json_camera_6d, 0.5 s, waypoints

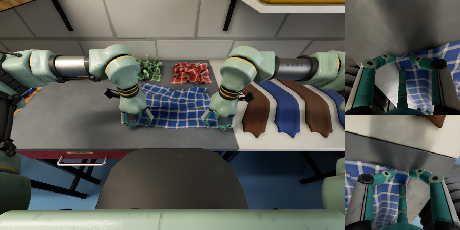R 167 28 503, 0 62 79, -30 75 -59, 37, tips 0 -27 145, 22 12 145, -23 13 145. L -131 22 509, 0 62 79, -19 -77 61, 35, tips 0 26 145, 21 -12 145, -23 -13 145. Base. Head 0 52. Camera 1207, 0 -62 -78
{"right": {"position": [0.167, 0.028, 0.503], "rotation": [0.954, 0.239, -0.182, -0.301, 0.750, -0.590], "gripper": 0.037, "thumb": [0.000, -0.027, 0.145], "index": [0.022, 0.012, 0.145], "middle": [-0.023, 0.013, 0.145]}, "left": {"position": [-0.131, 0.022, 0.509], "rotation": [-0.982, 0.152, -0.115, -0.191, -0.770, 0.609], "gripper": 0.035, "thumb": [0.000, 0.026, 0.145], "index": [0.021, -0.012, 0.145], "middle": [-0.023, -0.013, 0.145]}, "base": [0.000, 0.000, 0.000], "head": [-0.001, 0.899]}

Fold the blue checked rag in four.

{"right": {"position": [0.168, 0.032, 0.508], "rotation": [0.954, 0.236, -0.187, -0.301, 0.748, -0.592], "gripper": 0.002, "thumb": [0.000, -0.013, 0.142], "index": [0.007, 0.004, 0.141], "middle": [-0.008, 0.005, 0.141]}, "left": {"position": [-0.131, 0.026, 0.513], "rotation": [-0.982, 0.149, -0.118, -0.190, -0.768, 0.612], "gripper": 0.003, "thumb": [0.000, 0.013, 0.142], "index": [0.008, -0.004, 0.141], "middle": [-0.009, -0.005, 0.141]}, "base": [0.000, 0.001, 0.000], "head": [-0.001, 0.898]}
